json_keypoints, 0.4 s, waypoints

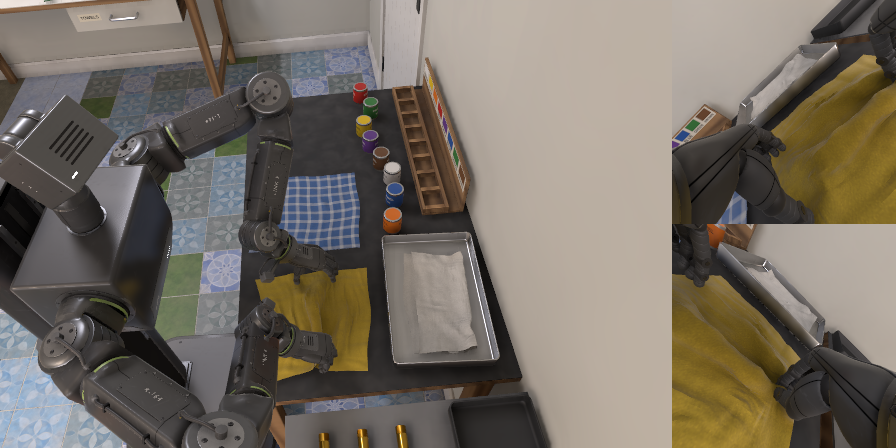R 428 -119 14, 1 0 -100, 100 4 1, 0, tips 17 42 100, 19 50 107, 5 47 104, -11 41 102, -23 42 92. L 420 65 27, 2 0 -100, -100 -5 -2, 72, tips 13 3 105, 18 -81 105, 4 -82 105, -11 -82 102, -23 -83 89. Base. Camera 501 -534 998, -2 62 -79, 100 -3 -5
{"right": {"points": [425.9, -119.0, 134.0, 417.5, -119.3, 13.9, 437.5, -118.4, 14.2], "thumb": [16.6, 42.4, 100.1], "index": [18.7, 50.4, 107.1], "middle": [4.5, 46.6, 104.3], "ring": [-10.7, 40.6, 102.4], "little": [-23.4, 42.4, 91.5]}, "left": {"points": [417.2, 64.9, 147.0, 374.0, 63.0, 25.9, 466.3, 67.4, 28.2], "thumb": [12.7, 3.4, 104.6], "index": [17.8, -81.5, 105.5], "middle": [3.5, -81.8, 105.2], "ring": [-10.6, -82.0, 102.0], "little": [-23.3, -82.6, 88.6]}, "base": [0.0, 0.0, 0.000]}

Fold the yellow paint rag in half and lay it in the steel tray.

{"right": {"points": [426.2, -118.8, 133.3, 417.7, -119.1, 13.2, 437.7, -118.2, 13.4], "thumb": [19.2, 69.3, 80.9], "index": [15.3, 20.2, 91.9], "middle": [4.2, 38.2, 99.8], "ring": [-10.7, 40.5, 102.4], "little": [-23.3, 42.4, 91.5]}, "left": {"points": [415.7, 64.6, 135.6, 372.4, 62.7, 14.6, 464.3, 67.1, 16.7], "thumb": [12.7, 3.3, 104.6], "index": [17.8, -81.6, 105.4], "middle": [3.6, -81.5, 105.8], "ring": [-10.5, -82.0, 101.8], "little": [-23.2, -82.9, 89.0]}, "base": [0.0, -0.1, 0.000]}
